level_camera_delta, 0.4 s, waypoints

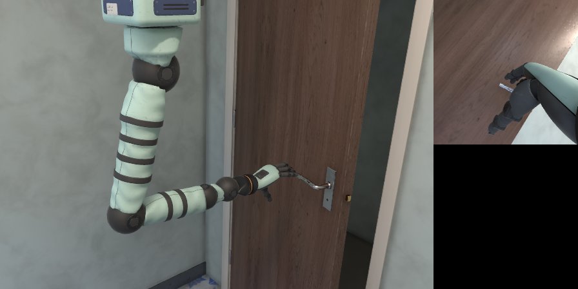R 220 608 1246, 62 66 42, 55 -75 37, 96, tips 15 -12 123, 26 105 124, 5 106 125, -16 106 122, -40 103 103. Base. Camera 1614, 0 35 94, 100 -1 0

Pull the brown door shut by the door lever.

R563506527501504498500t500500500i500500500r500500500l500500500 B500500500
